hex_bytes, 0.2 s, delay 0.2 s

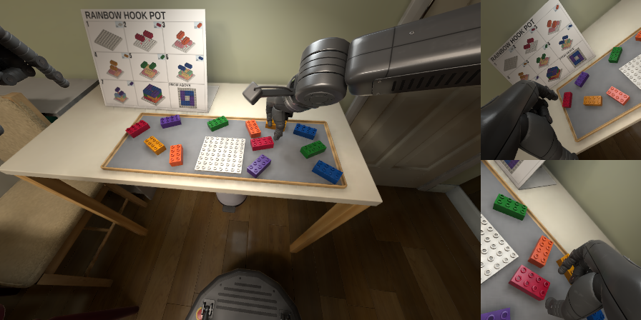R 84 315 347, 0 100 0, -19 0 98, 25, tips 15 19 124, 15 75 125, 6 44 74, -10 40 66, -21 39 60. L -311 131 216, 0 100 0, -10 0 -99, 72, tips 15 12 123, 15 -105 124, 6 -44 74, -10 -41 66, -21 -39 59. Base. Head 6 39. Camera 1200, -2 79 61, 100 2 0

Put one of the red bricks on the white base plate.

8C97E080A800800800BD3800800800800800800800800800800800800800800800800800800800800800401800800800800800800800800800800800800800800800800800800800800
